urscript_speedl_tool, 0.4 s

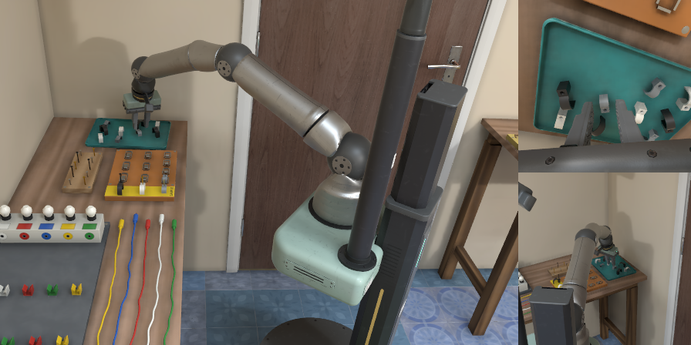R -327 808 1530, -14 96 24, -88 -1 -47, 27. Base. Camera 866, 4 53 85, 100 -8 0

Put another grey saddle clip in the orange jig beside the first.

speedl(in_tool([-0.045, -0.003, 0.046, -0.01, -0.04, -0.07]), a=5)
rq_move(193)
set_base([0.000, 0.000, 0.000])
